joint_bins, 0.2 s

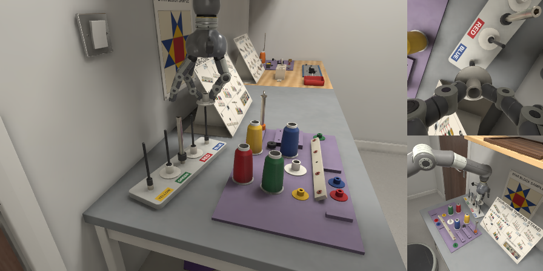R joints 22 56 16 59 -33 77 -53, 767 -170 194, 5 3 -100, 92 38 6, 16, tips 0 -23 175, 30 94 176, 0 17 178, -30 95 176. Torso joints 833. Base. Camera 511 503 404, 33 -83 -44, -94 -35 -4

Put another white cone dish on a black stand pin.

127 131 126 122 127 132 127 3 128 128 128 128 128 128 128 128 128 128 128 128 128 128 128 128
